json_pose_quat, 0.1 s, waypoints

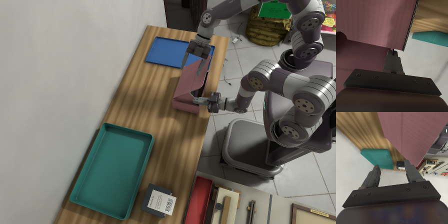R 514 32 296, 21 60 -77, -96 -1 -27, 67. L 469 94 126, 98 4 -19, -5 100 -4, 2. Base. Camera 357 572 1056, 22 -37 -90, -94 -32 -11
{"right": {"position": [0.514, 0.032, 0.296], "rotation": [0.310, -0.699, 0.631, 0.129], "gripper": 0.067}, "left": {"position": [0.469, 0.094, 0.126], "rotation": [0.635, -0.032, 0.772, 0.001], "gripper": 0.002}, "base": [0.000, 0.000, 0.000]}

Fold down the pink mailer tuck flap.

{"right": {"position": [0.503, 0.039, 0.280], "rotation": [0.323, -0.686, 0.639, 0.128], "gripper": 0.066}, "left": {"rotation": [0.631, -0.035, 0.775, 0.001], "gripper": 0.000}}
